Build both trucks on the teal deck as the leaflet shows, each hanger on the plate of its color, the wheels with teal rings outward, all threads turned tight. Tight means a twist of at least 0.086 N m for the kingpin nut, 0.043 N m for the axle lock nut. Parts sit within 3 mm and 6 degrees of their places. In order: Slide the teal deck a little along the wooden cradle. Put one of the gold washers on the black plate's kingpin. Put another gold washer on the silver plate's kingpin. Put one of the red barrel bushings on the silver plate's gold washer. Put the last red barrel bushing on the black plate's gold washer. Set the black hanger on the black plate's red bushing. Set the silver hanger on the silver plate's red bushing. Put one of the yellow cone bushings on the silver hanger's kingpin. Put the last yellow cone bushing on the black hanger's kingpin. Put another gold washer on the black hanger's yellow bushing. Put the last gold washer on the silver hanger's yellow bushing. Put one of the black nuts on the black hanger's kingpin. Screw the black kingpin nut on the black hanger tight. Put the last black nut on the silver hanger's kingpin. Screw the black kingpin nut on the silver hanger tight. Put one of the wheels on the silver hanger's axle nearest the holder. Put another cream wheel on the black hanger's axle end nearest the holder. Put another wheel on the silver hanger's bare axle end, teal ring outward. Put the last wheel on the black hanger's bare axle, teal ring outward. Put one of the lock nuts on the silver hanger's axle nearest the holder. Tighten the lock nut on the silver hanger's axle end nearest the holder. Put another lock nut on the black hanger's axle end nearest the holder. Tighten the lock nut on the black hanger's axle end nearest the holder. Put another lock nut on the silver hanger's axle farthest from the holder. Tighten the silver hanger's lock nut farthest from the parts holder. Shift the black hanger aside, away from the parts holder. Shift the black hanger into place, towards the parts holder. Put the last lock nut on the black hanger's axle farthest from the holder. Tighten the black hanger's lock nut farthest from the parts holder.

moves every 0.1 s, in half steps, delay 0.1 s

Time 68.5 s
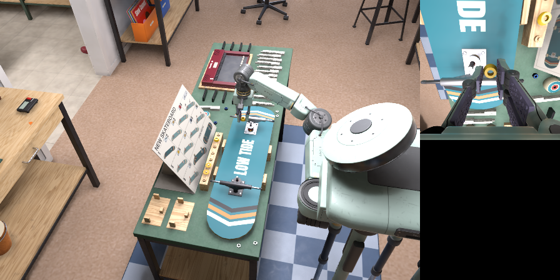C546 R522804571499600500403499525022e590771519

R539496506
R513500501
hold
hold
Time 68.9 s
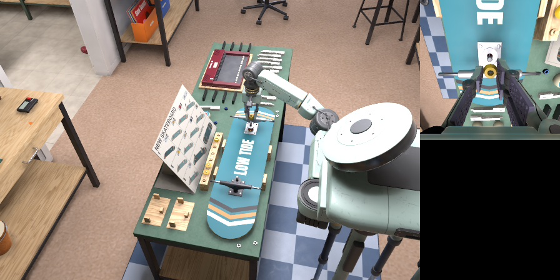C546 R529804571499600500403499525022e597770517

R497510488
R497522476
R497526481e518506495
R497526492e511498495
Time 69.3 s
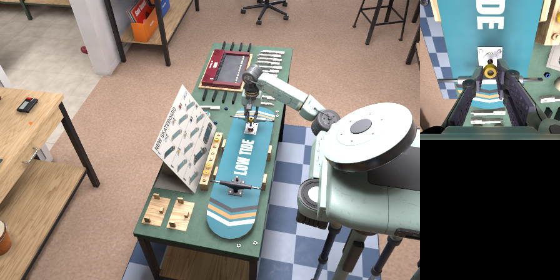C546 R529807568499600500403499525022e598771517

R500532500e508494495
R501536502e510500496
R500524500
hold
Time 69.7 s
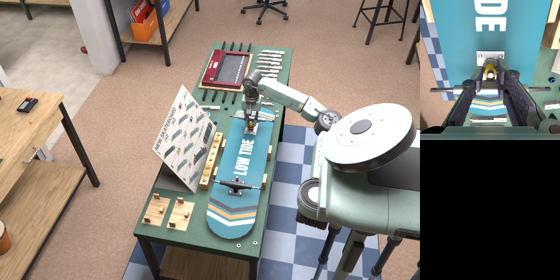C546 R529813568499600500403499525022e600771516

R500502500
hold
R500500500500500500514
hold
hold
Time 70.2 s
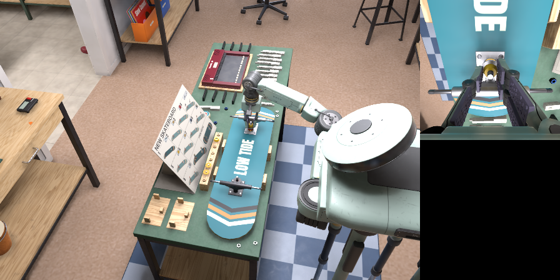C546 R529814568499600500403499525024e601771516

hold
hold
hold
R500480500
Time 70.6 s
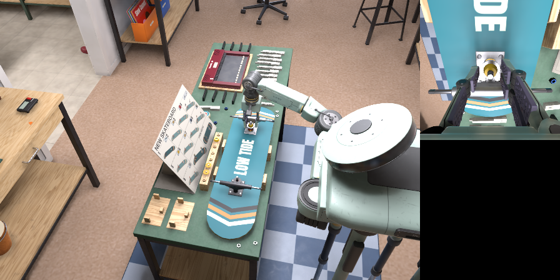C546 R529814568499600500403499525037e601771516

R496460498500500500503
R477450493
R451458486
R425478479
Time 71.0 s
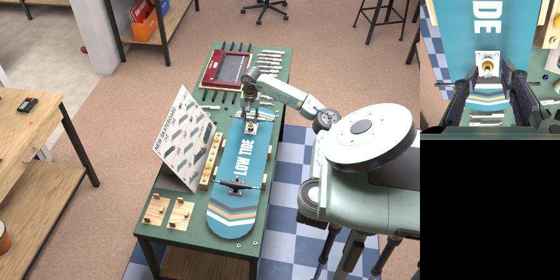C546 R526806567499600500403499525040e598768516

R409498472
R405514473
R401522470
R406532472
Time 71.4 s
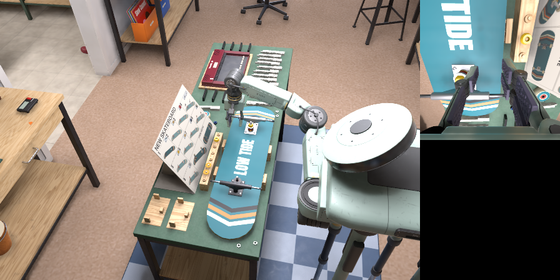C546 R507806562499600500403499525040e585767518

R412536473500500500500
R424534477
R442528483
R470516493
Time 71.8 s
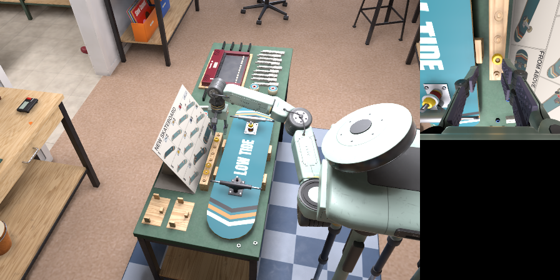C546 R490813557500600500403500525040e572770520

hold
R500500500500500500500
hold
R500502500
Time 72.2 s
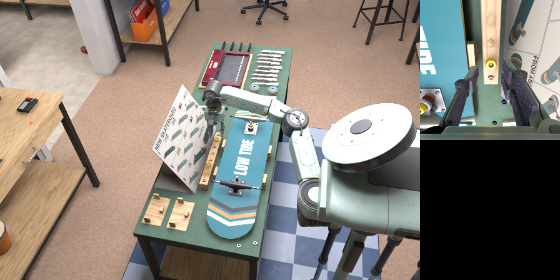C546 R487814556500600500403500525040e568771520

R500518500
R500536500500498500500
R498544501
R498538501
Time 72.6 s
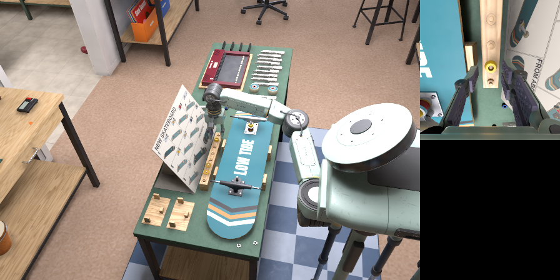C546 R487819556500600500403500524040e569772520

R500524500
hold
hold
hold
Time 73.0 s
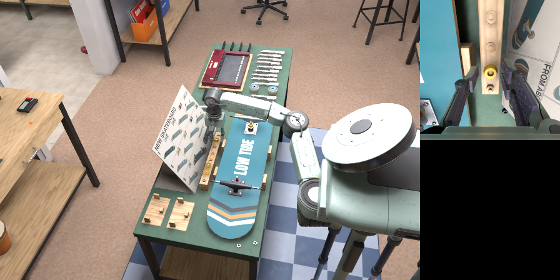C546 R487823556500600500403500524039e570775521

R500500500500500500473
hold
hold
hold
hold
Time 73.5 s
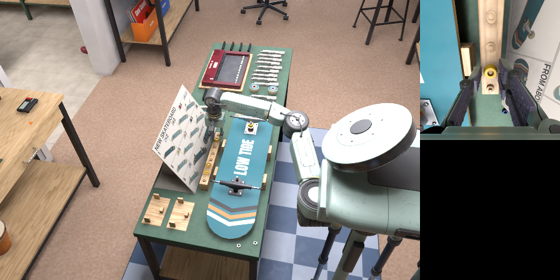C546 R487823556500600500403500524024e570775521

hold
hold
hold
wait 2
R503474493
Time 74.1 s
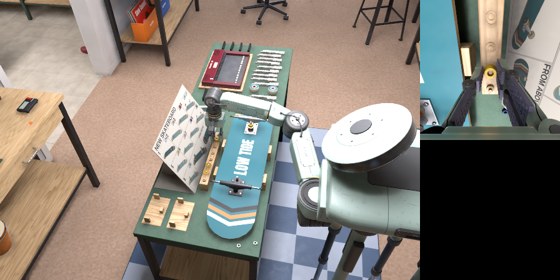C546 R487823556500600500403500524022e570775521

R507450481
R517442449
R529450418
R534456400
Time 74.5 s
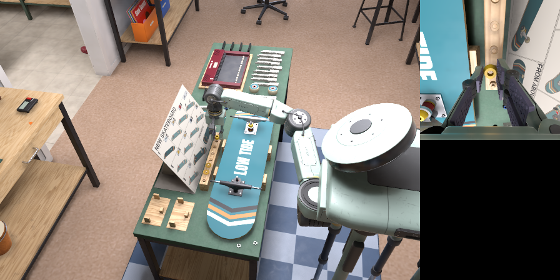C546 R489815551500600500403500524022e572771520

R537458394
R537464394
R536470392
R536478389
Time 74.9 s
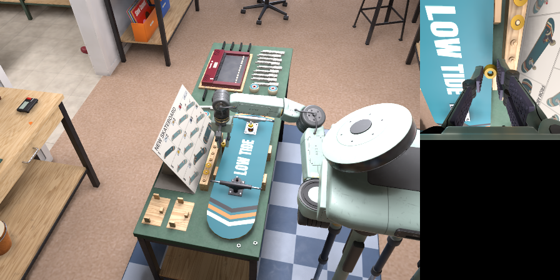C546 R496807530500600501403499524022e584764517

R538486388
R539494386e528508499
R538498391e518514503
R532502404
